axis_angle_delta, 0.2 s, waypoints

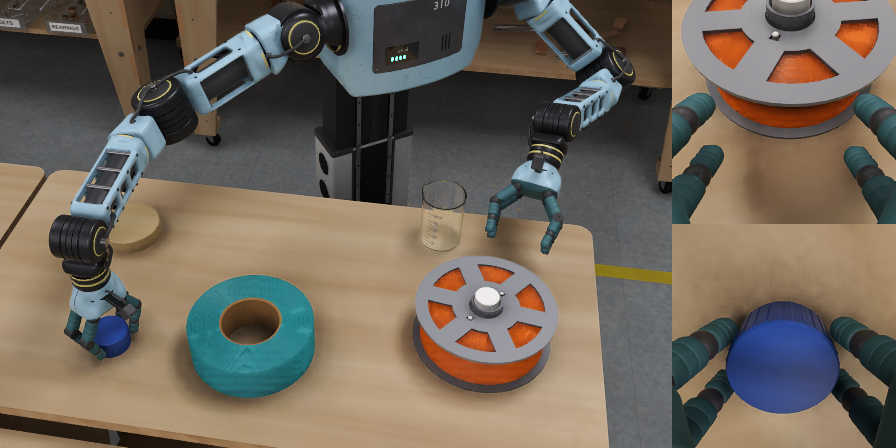R 349 -701 25, 0 1 -100, 46 -89 -1, 53, tips 19 -35 131, 19 35 131, -19 35 131, -19 -38 131. L 503 -8 102, 54 -64 -55, -77 -64 -1, 80, tips 19 48 131, 19 -48 131, -19 -48 131, -19 48 131. Base. Camera 1307 -722 1089, -67 30 -68, 42 91 -1

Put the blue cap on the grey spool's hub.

right position: 0.1 0.1 0.8; gripper: 4.5; thumb: 0.0 0.2 0.0; index: 0.0 -0.5 0.0; middle: 0.0 -0.2 0.0; ring: 0.0 0.5 0.0
left position: 0.0 0.0 0.0; gripper: 8.1; thumb: 0.0 0.0 0.0; index: 0.0 -0.1 0.0; middle: 0.0 0.0 0.0; ring: 0.0 0.1 0.0
base: 0.0 0.0 0.0
